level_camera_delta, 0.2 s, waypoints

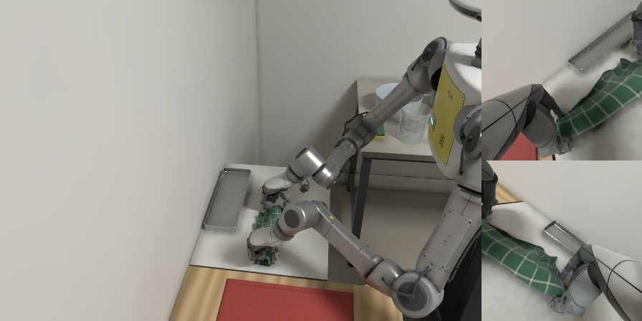R 64 1032 1124, 0 100 0, -98 0 20, 22, tips 14 22 134, 17 73 135, 7 47 80, -11 43 71. L 15 1032 906, 0 100 0, 98 0 -20, 24, tips 14 -21 134, 16 -76 136, 7 -47 80, -11 -43 71. Base. Camera 1828, -3 59 81, 100 5 0

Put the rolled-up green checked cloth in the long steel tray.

R500500500500500499495t501504500i500496500m500500500r500500500 L500501500500499501494t501496500i500506500m499500500r500500500 B500500501
